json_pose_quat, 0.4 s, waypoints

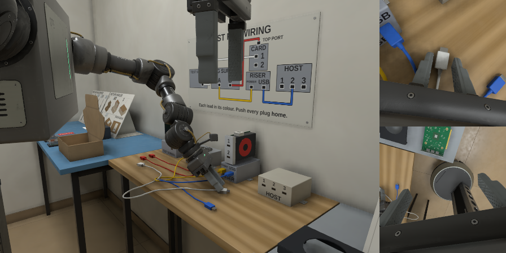R 381 -310 379, 0 0 -100, -64 -77 0, 110. L 545 98 27, 56 -32 -77, -50 -87 0, 32. Camera 243 -630 375, 27 94 -19, 96 -27 -2
{"right": {"position": [0.381, -0.310, 0.379], "rotation": [0.000, 0.940, -0.341, 0.002], "gripper": 0.110}, "left": {"position": [0.545, 0.098, 0.027], "rotation": [0.089, 0.908, -0.243, 0.330], "gripper": 0.032}}

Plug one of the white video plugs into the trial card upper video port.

{"right": {"position": [0.380, -0.309, 0.378]}, "left": {"position": [0.550, 0.095, 0.015], "rotation": [0.088, 0.908, -0.240, 0.331]}}
